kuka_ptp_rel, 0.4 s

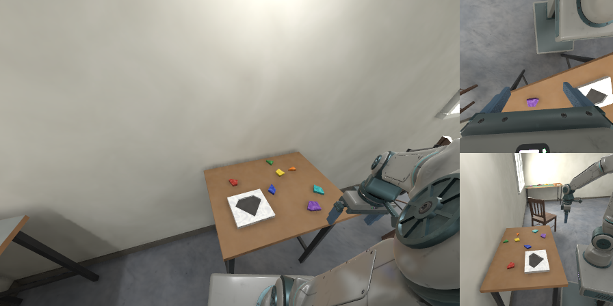R joints 15 -8 -29 129 -5 58 -41, 272 -225 1051, 0 0 -100, 0 100 0, 110. Torso joints 494. Base. Camera 10 152 1519, 79 2 -61, 2 -100 0

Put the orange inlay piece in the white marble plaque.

PTP_REL {A1 -0.10, A2 -0.04, A3 0.17, A4 0.03, A5 0.01, A6 0.02, A7 0.26}
SET_base({forward 28.3, left 2.7, turn_left 11.68})
